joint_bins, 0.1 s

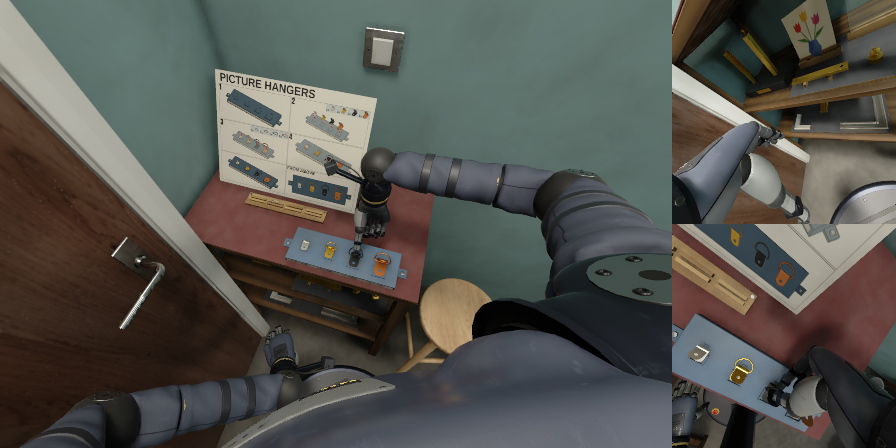R joints 44 49 -68 99 69 -83 88, 410 -199 906, -56 47 -68, 49 -48 -73, 0, tips 15 39 124, 16 53 126, 6 44 71, -10 41 63, -21 39 57. L joints 27 14 -114 72 -16 -64 121, 291 45 641, 0 0 -100, -100 0 0, 96, tips 15 12 123, 21 -106 124, 4 -106 125, -13 -107 122, -28 -104 102. Torso joints 837. Base. Head -21 57. Camera 115 -26 1535, 50 -20 -84, -37 -93 0

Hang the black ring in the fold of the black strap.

128 128 127 129 124 129 130 0 128 128 128 128 128 128 128 128 128 128 128 128 128 128 128 128 128 128 128 128 128 128 255 128 128 128 128 128 128 128 128 128 128 128 128 128 128 128 128 128 128 128 128 128
